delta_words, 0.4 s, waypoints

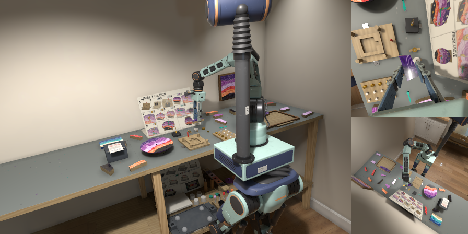R 92 535 1498, -11 99 1, -46 -6 89, 40. Base. Camera 648, -3 33 94, 99 11 0

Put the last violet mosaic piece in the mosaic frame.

R right 141 away 39 cw 6 close 10 B500500500
